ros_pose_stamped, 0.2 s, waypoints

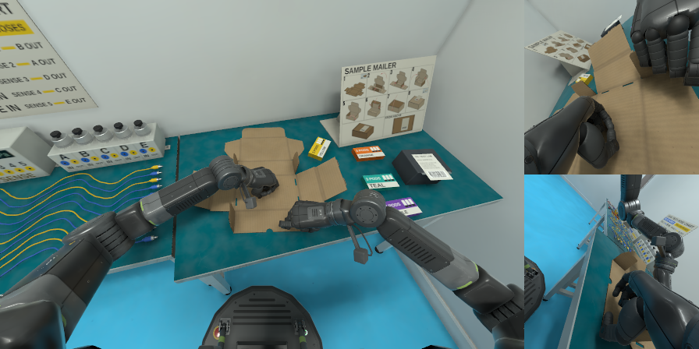R 337 -98 15, 15 20 -97, 5 98 21, 18, tips 17 24 107, 17 70 108, 6 43 74, -10 40 66, -21 39 60. L 472 -18 -3, 6 -8 -99, -50 86 -10, 0, tips 18 -39 105, 19 -51 107, 6 -44 74, -10 -40 66, -22 -39 60. Base. Head 0 47. Camera 113 0 570, 61 0 -79, 0 -100 0
right_pose: {position: {x: 0.3374, y: -0.0980, z: 0.0147}, orientation: {x: 0.033, y: 0.991, z: 0.105, w: 0.070}}
right_gripper: {position: 0.0176}
right_thumb: {thumb_x: 0.0174, thumb_y: 0.0239, thumb_z: 0.1067}
right_index: {index_x: 0.0171, index_y: 0.0697, index_z: 0.1076}
right_middle: {middle_x: 0.0061, middle_y: 0.0432, middle_z: 0.0739}
right_ring: {ring_x: -0.0099, ring_y: 0.0401, ring_z: 0.0657}
right_little: {little_x: -0.0210, little_y: 0.0393, little_z: 0.0595}
left_pose: {position: {x: 0.4719, y: -0.0179, z: -0.0026}, orientation: {x: -0.258, y: 0.965, z: -0.047, w: 0.016}}
left_gripper: {position: 0.0000}
left_thumb: {thumb_x: 0.0176, thumb_y: -0.0393, thumb_z: 0.1047}
left_index: {index_x: 0.0193, index_y: -0.0514, index_z: 0.1066}
left_middle: {middle_x: 0.0064, middle_y: -0.0435, middle_z: 0.0742}
left_ring: {ring_x: -0.0096, ring_y: -0.0402, ring_z: 0.0663}
left_little: {little_x: -0.0216, little_y: -0.0389, little_z: 0.0599}
base: {forward: 0.0000, left: 0.0000, turn_left: 0.000}
head: {pan: -0.001, tilt: 0.820}

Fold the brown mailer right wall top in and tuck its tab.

right_pose: {position: {x: 0.3409, y: -0.0983, z: 0.0233}, orientation: {x: 0.032, y: 0.991, z: 0.105, w: 0.071}}
right_gripper: {position: 0.0172}
right_thumb: {thumb_x: 0.0166, thumb_y: 0.0241, thumb_z: 0.1067}
right_index: {index_x: 0.0171, index_y: 0.0695, index_z: 0.1068}
right_middle: {middle_x: 0.0060, middle_y: 0.0433, middle_z: 0.0739}
right_ring: {ring_x: -0.0101, ring_y: 0.0399, ring_z: 0.0655}
right_little: {little_x: -0.0213, little_y: 0.0392, little_z: 0.0589}
left_pose: {position: {x: 0.4707, y: -0.0170, z: -0.0103}, orientation: {x: -0.258, y: 0.965, z: -0.043, w: 0.014}}
left_thumb: {thumb_x: 0.0176, thumb_y: -0.0413, thumb_z: 0.1067}
left_index: {index_x: 0.0191, index_y: -0.0512, index_z: 0.1075}
left_middle: {middle_x: 0.0063, middle_y: -0.0435, middle_z: 0.0750}
left_ring: {ring_x: -0.0097, ring_y: -0.0407, ring_z: 0.0661}
left_little: {little_x: -0.0209, little_y: -0.0389, little_z: 0.0604}
base: {forward: 0.0001, left: -0.0001, turn_left: 0.000}
